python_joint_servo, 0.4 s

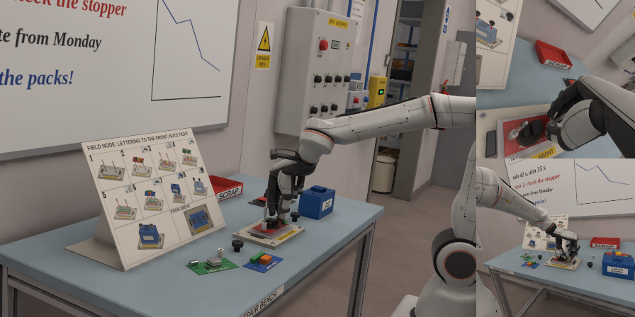R joints -14 -10 121 -58 61 60, 546 10 58, 3 -4 -100, 75 -66 5, 18, tips 21 47 177, 33 86 178, 9 86 178, -14 57 94, -30 55 85. Torso joints 358. Base. Camera -67 1358 513, 48 -85 -21, -85 -51 10
arm.servo_j([-0.244, -0.174, 2.112, -1.020, 1.065, 1.053])
arm.gripper.move(0.018)
arm.move_thumb(0.021, 0.047, 0.177)
arm.move_index(0.033, 0.086, 0.178)
arm.move_middle(0.009, 0.086, 0.178)
arm.move_ring(-0.014, 0.057, 0.094)
arm.move_little(-0.030, 0.055, 0.085)
torso.move(0.358)
base.move(0.000, 0.000, 0.000)

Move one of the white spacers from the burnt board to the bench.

arm.servo_j([-0.244, -0.170, 2.123, -1.025, 1.051, 1.071])
arm.gripper.move(0.013)
arm.move_index(0.033, 0.080, 0.178)
arm.move_middle(0.009, 0.081, 0.178)
arm.move_little(-0.029, 0.056, 0.085)
